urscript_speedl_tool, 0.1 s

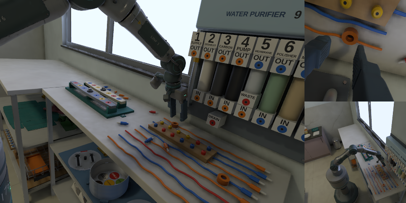R 147 302 738, 23 95 23, -71 0 70, 43. Base. Camera 1197, 5 33 94, 99 -15 0

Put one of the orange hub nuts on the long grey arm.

speedl(in_tool([0.016, 0.000, 0.049, 0.00, 0.00, 0.00]), a=5)
rq_move(134)
set_base([0.000, 0.000, 0.00])
